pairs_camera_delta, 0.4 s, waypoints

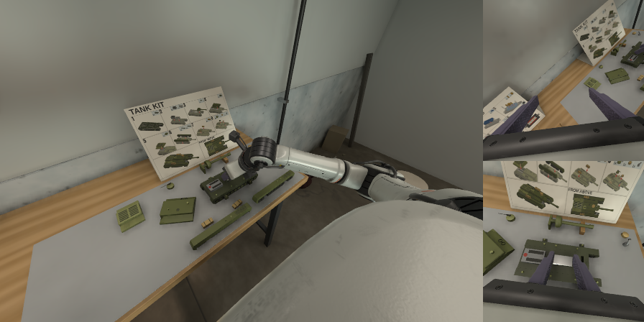R -43 51 633, -38 29 88, 78 -41 47, 47. L -471 76 156, -23 2 97, 96 14 22, 128. Base. Camera 512, 0 -75 -67

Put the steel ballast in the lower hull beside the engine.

R: position x=+3 y=+11 z=+9 rotation rx=-0.7 ry=+0.5 rz=-0.6 grip=-7 | L: position x=+0 y=-1 z=+0 | base forward=+0 left=+0 turn_left=+0.0
